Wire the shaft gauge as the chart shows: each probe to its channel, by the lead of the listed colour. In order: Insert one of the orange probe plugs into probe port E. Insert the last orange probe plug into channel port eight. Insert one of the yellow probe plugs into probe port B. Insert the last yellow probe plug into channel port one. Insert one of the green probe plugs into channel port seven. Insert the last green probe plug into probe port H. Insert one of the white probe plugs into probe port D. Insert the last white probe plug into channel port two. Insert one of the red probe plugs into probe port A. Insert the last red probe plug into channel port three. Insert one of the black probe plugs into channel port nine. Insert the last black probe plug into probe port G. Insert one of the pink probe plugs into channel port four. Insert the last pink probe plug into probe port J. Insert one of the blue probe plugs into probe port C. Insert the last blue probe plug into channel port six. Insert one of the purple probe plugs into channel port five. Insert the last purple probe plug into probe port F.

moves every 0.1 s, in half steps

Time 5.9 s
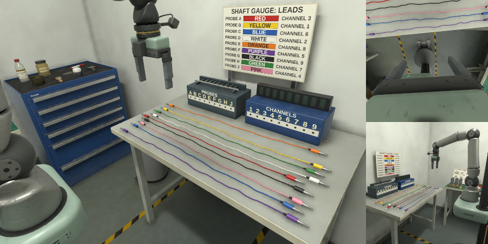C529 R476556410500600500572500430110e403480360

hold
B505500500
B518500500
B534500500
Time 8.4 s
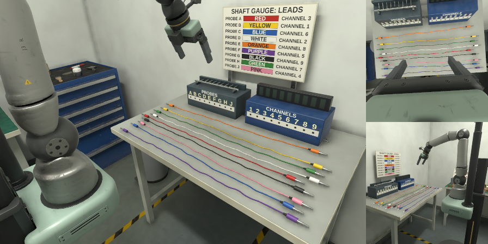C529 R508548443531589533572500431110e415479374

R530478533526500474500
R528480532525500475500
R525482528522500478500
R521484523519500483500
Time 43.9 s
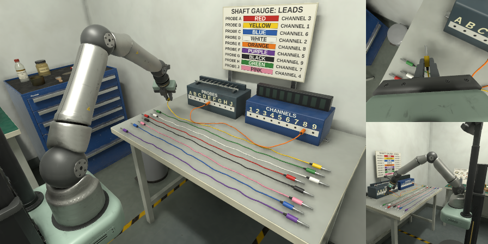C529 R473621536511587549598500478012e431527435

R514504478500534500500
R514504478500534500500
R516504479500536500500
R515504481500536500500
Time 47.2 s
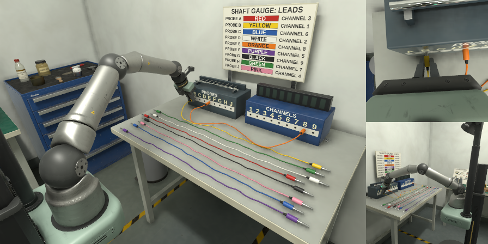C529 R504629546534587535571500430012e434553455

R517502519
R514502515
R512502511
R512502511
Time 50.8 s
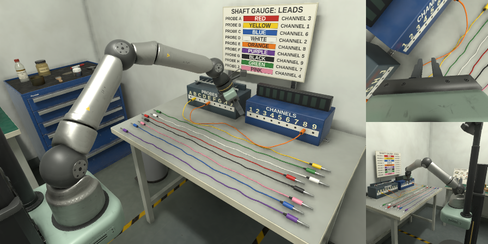C529 R558616471550587498495500400022e446540442

R566502415498530499500
R565502417500530500500
R566502415500532500500
R566502415500532500500
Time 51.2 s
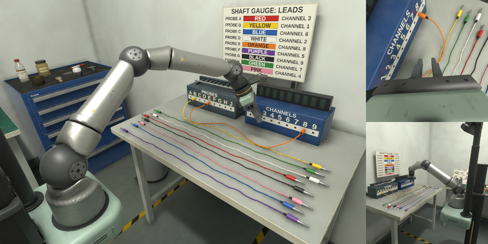C529 R572617453547587486471500404022e457546440

R565502417500530500500
R566502415500530500500
R565502417500530500500e564546476
R565502417501530498500
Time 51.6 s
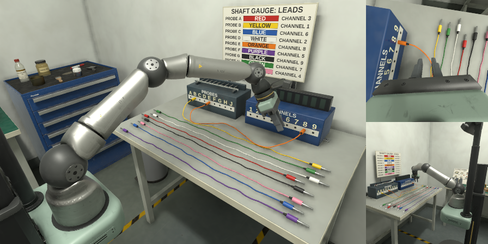C529 R585617436543587476453500412022e471554435

R567502418499530497500
R565500417498526499500
R565502417500522500500
R561510424500518500500
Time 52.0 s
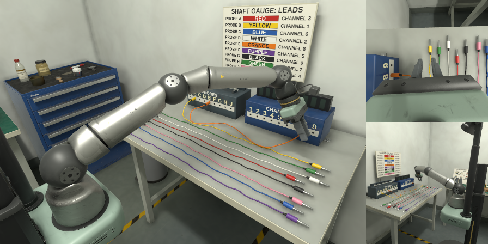C529 R601618416537587467434500425022e488566423

R552526435500514500500
R537538454
R519544474501502498500
R508540491
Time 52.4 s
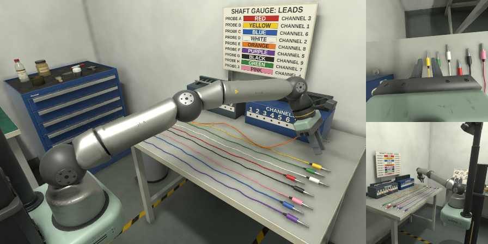C529 R608626407536587465430500428022e497576412

R503528499
R500516500
hold
hold
hold
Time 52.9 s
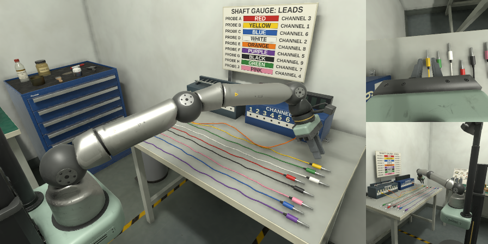C529 R608629407536587465431500428022e497577413

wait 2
R500506500
R500516500
R497528501
R497534501
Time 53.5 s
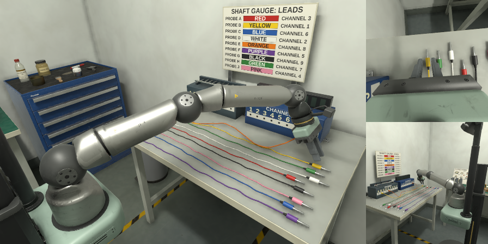C529 R608631407536587465431500428022e497578414

R497536501500498500500
R500534500
R500526500
R501516498
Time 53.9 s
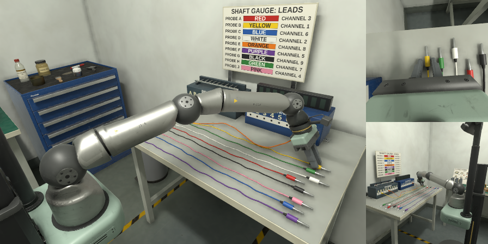C529 R607639407536587466431500427022e497580415

R500506500
R500502500
hold
R500500500500500500478
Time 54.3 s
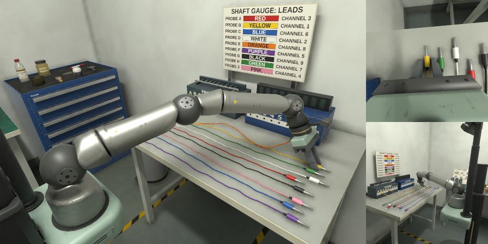C529 R607640407536587466431500427022e497581415

R500500500
hold
hold
R500498500
R500490500
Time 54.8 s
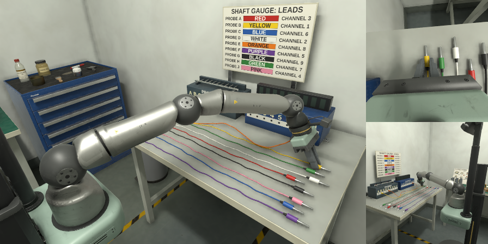C529 R607640407536587466431500427012e497581415

R500478500
R499456502500496500500
R496438503500490500500
R487430511500480500500e471440523
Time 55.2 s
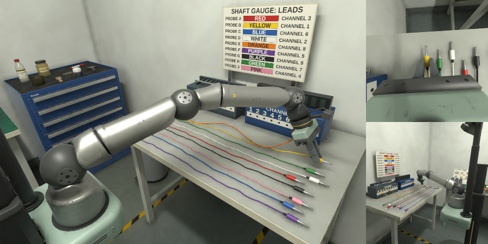C529 R607633408537587467433500426012e495575416

R477434521500472500500
R465450533500466500500
R456470537499464502500
R451488542499464502500
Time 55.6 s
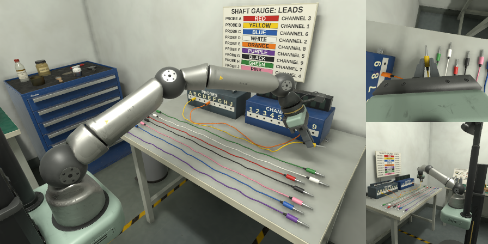C529 R600621414544587477454500411012e484558423

R450496543500464500500
R450500543500464500500
R449502545500464500500
R451504546500464500500
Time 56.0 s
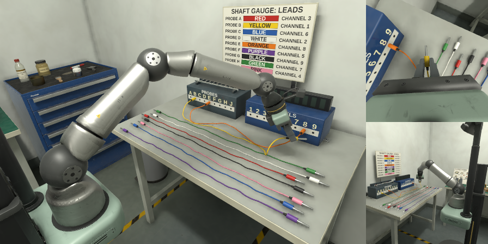C529 R589620424549586490481500402012e473544425

R451504546500464500500
R450502543499464502500
R450502543499464502500
R452504544502464501500
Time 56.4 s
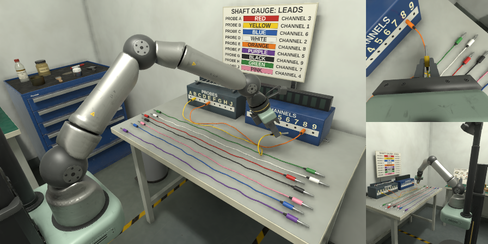C529 R578621434550587504509499400012e466534421

R453504542502464501500
R451502542500466500500e482470474
R449502545500464500500e484472475
R449502545502464501500e491474472
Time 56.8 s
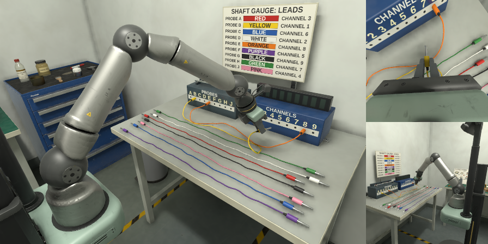C529 R567622444547586518536500407012e462527415

R453502542502464501500
R452504544499464502500
R450504543499464502500
R448504547500466500500
